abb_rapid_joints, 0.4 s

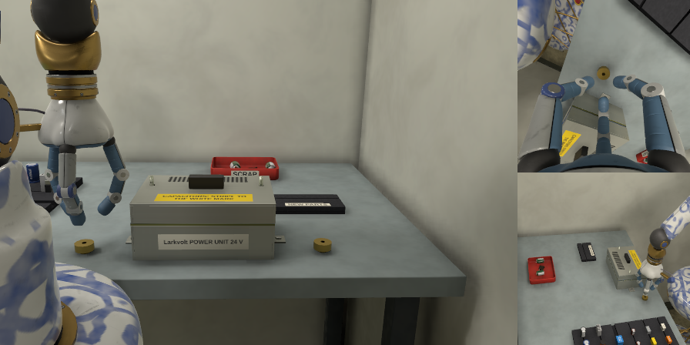R joints -20 7 -1 138 0 36 1, 338 95 64, 0 -1 -100, 95 31 0, 34, tips 0 -25 147, 22 12 146, -22 12 147. Torso joints 468. Base. Camera -151 -278 274, 93 25 -26, 26 -97 2
MoveAbsJ [-19.9,7.0,-0.8,137.6,-0.4,35.6,1.3], vmax, fine, tool0;
g_MoveTo 33.6;
Set_thumb [0.0,-24.8,146.8];
Set_index [21.6,12.1,146.5];
Set_middle [-21.6,12.1,146.6];
Set_torso [468.0];
Set_base [0.0,0.0,0.0];

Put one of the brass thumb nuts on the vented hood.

MoveAbsJ [-20.2,9.9,-0.4,139.0,0.2,30.9,1.4], vmax, fine, tool0;
g_MoveTo 33.5;
Set_thumb [0.0,-24.8,147.1];
Set_index [21.9,12.0,147.0];
Set_middle [-21.7,12.1,146.6];
Set_base [-0.1,0.0,0.0];
